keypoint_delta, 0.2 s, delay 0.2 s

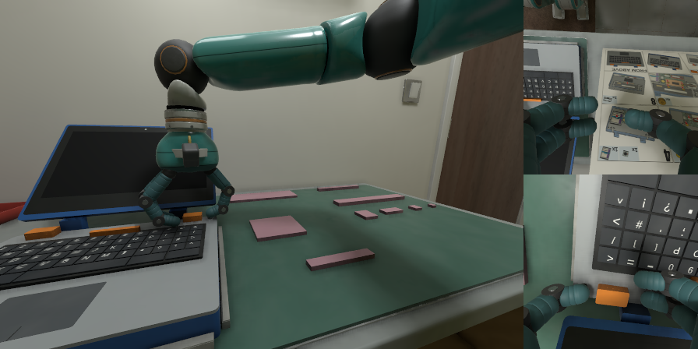R -115 131 277, 0 100 0, -89 0 -45, 44, tips 0 -28 129, 12 29 129, -12 36 132. L -400 -84 84, -1 100 0, -97 -1 -25, 24, tips 0 22 129, 12 -20 131, -12 -20 130. Base. Camera 166, 0 18 98, 100 0 0

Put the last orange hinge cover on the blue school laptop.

R502489500499499497506500503t500500500i500503503m500491499 L500500500504500501495500499t500501500i500500500m500500500 B500500500
